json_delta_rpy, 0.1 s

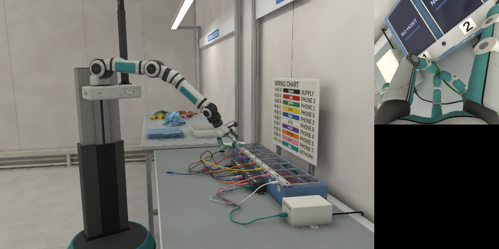R 611 581 937, 20 46 -87, -36 -79 -50, 13, tips 0 -13 133, 113 -37 129, 8 13 134, -8 13 134, -113 -37 129. Base. Camera 2059 -526 1366, -86 48 -16, 49 87 -3

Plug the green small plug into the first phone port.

{"arm": {"position": {"x": 0.0, "y": 1.1, "z": 0.5}, "rotation": {"roll": 0.7, "pitch": -0.5, "yaw": 0.5}, "grip": 0.00, "ring": {"ring_x": 0.0, "ring_y": -1.1, "ring_z": 0.0}}}
